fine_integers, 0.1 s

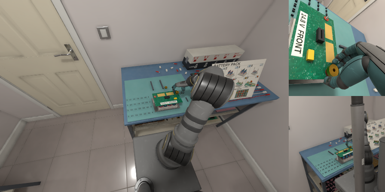R 414 -174 107, 0 -1 -100, 59 81 -1, 31, tips 13 17 105, 17 61 105, 3 61 105. Base. Camera 13 145 651, 60 -11 -79, -18 -98 0
41420,-17426,10674,9706,29813,-170,3116,1258,1714,10467,1743,6103,10549,315,6077,10519,0,0,0

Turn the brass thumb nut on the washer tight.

41370,-17381,10650,708,31412,-84,3143,1258,1694,10468,1739,6097,10551,319,6057,10512,-16,6,0
